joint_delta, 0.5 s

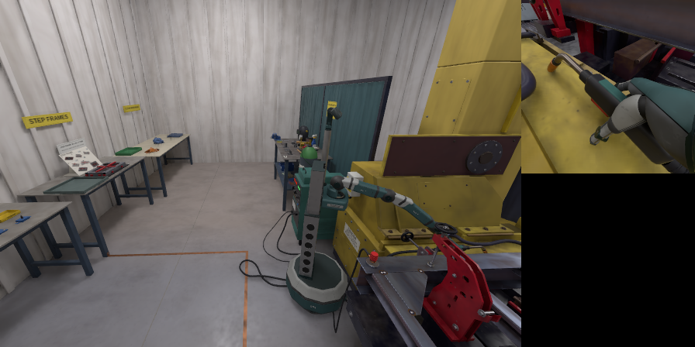R joints 7 89 35 14 55, 864 -64 778, 34 45 -82, 66 -74 -14, 47, tips 12 6 127, 30 97 125, 5 40 101. Torso joints 674. Base. Camera -58 -1537 1804, -29 88 -37, 95 31 0

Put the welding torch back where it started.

R496479541481501497t502501500i500500500m500497496 B500500500
